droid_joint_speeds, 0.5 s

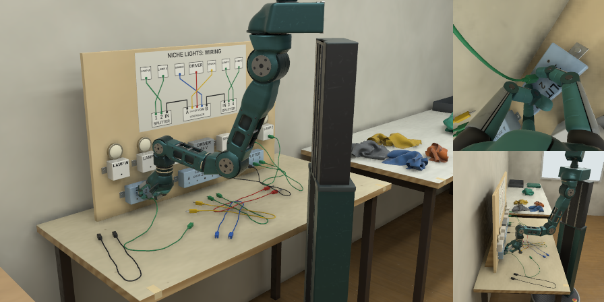R joints 25 15 88 -1 -101 20, 502 -232 62, 48 -47 -74, 52 -52 67, 35, tips 0 30 107, 20 12 152, -21 12 152. Torso joints 763. Base. Camera 151 1479 735, 4 -96 -28, -100 -4 -1

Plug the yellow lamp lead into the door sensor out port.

[0.38, -0.25, 0.53, 0.05, -0.29, -0.71, 0.77, 0.000, 0.000, 0.000, 0.000, 0.000, 0.000, 0.000, 0.000, 0.000, 0.000, 0.000, 0.000, 0.000]
